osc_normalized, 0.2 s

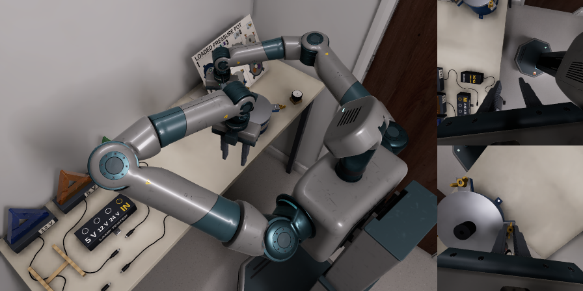R 690 -101 112, 0 0 -100, 68 73 0, 17. L 338 137 328, 0 0 -100, -89 -46 0, 50. Base. Camera -99 546 1189, 47 -37 -80, -63 -78 -1

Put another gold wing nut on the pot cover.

[0.002, 0.002, 0.000, 0.000, 0.000, 0.000, 0.99, 0.000, 0.000, 0.000, 0.000, 0.000, 0.000, 0.22, 0.000, 0.000, 0.000]
